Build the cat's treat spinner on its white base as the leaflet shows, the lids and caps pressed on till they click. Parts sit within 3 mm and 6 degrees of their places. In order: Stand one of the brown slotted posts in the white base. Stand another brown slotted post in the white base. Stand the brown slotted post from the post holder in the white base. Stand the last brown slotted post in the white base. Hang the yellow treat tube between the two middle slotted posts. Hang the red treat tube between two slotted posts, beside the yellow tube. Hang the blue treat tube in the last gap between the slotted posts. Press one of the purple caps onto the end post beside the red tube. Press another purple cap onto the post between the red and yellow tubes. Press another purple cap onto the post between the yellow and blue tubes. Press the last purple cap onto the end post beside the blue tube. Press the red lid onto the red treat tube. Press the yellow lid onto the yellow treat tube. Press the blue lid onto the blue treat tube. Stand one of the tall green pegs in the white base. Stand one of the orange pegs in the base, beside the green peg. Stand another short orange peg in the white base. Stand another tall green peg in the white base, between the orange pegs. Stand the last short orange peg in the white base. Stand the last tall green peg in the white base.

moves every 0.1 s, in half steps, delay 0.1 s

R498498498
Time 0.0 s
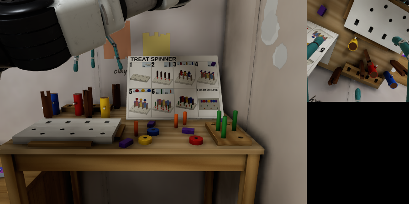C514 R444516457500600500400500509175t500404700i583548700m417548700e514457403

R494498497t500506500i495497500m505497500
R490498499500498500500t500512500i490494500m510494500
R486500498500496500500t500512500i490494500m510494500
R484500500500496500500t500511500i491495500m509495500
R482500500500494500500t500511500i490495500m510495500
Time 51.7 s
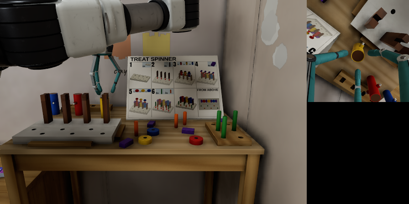C514 R449541458500600499401500486054t500467699i529517699m471517700e519474405

hold
R498512498500502500500
R498528498500504500500
R498538498
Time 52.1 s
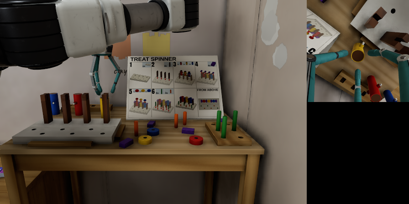C514 R449542458500600500401500487054t500467699i529517699m471517700e519475405

R496536497e506512497
R496528497
R498518498
R498508500
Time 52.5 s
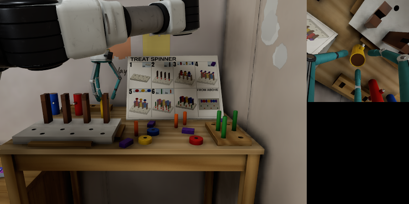C514 R449548458500600499401500488054t500467699i529517699m471517700e520476405

hold
hold
hold
Rt500503500i498499500m503498500
Rt500508500i493496500m508496500
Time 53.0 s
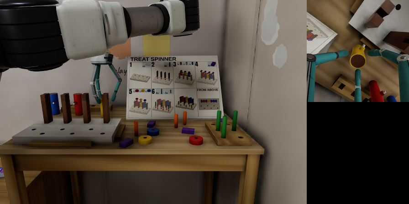C514 R449550458500600500401500488053t500467699i529517699m472516700e520477405

Rt500503500i499499500m501499500
Rt500506499i492495498m508496498
Rt500502500i498499500m502499500
Rt500504500i496498500m504498500
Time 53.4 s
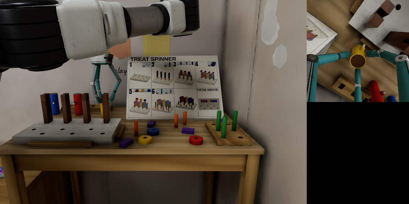C514 R449550458500600500401500488037t500475699i522513698m479512699e520477405

Rt500503501i498499501m502498501
Rt500504500i497498500
Rt500506498i492495498m509495497
Rt500513495i483490494m518490493
Rt500518493i476486490m524486490
hold
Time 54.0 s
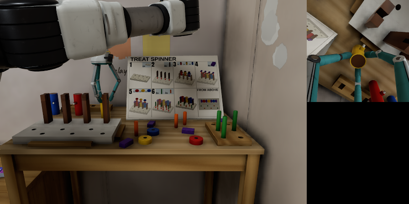C514 R449550458500600500401500488033t500477699i521512699m481511699e520477405

Rt500517495
Ri477486491
Rm523487491
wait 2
R498490498
R498482498
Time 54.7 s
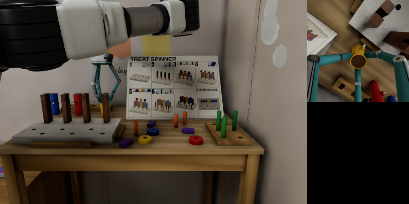C514 R449550458500600500401500488032t500478698i520512699m481511699e520477405

R496470497500496500500
R495462495500488500500
R493452493500478500500
R491444491500472500500
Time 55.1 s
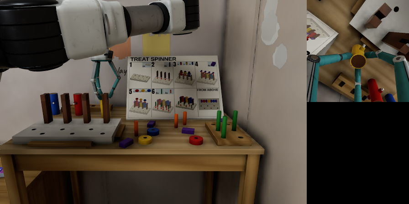C514 R449545458500600500401500484032t500478698i520512699m481511699e519475405

R488438486500464500500
R482434484500460500500
R479432479500458500500
R477430475500458500500
